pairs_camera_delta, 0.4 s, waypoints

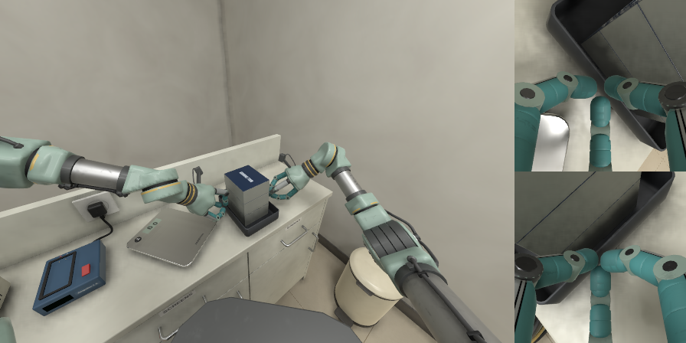R 52 81 634, -76 55 35, 43 2 90, 3, tips 0 -11 143, 8 5 141, -8 5 141. L -118 117 581, 41 36 83, 70 -72 -3, 9, tips 0 13 143, 11 -6 142, -11 -6 142. Camera 1229, 0 -84 -54

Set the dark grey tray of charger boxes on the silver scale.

R: position x=-9 y=+28 z=+12 rotation rx=-1.4 ry=-2.5 rz=+0.6 grip=+19 thumb thumb_x=+0 thumb_y=-9 thumb_z=+4 index index_x=+9 index_y=+5 index_z=+6 middle middle_x=-9 middle_y=+5 middle_z=+6 | L: position x=+8 y=+22 z=+22 rotation rx=+1.2 ry=+1.4 rz=-1.3 grip=+16 thumb thumb_x=+0 thumb_y=+7 thumb_z=+3 index index_x=+7 index_y=-4 index_z=+4 middle middle_x=-7 middle_y=-4 middle_z=+4
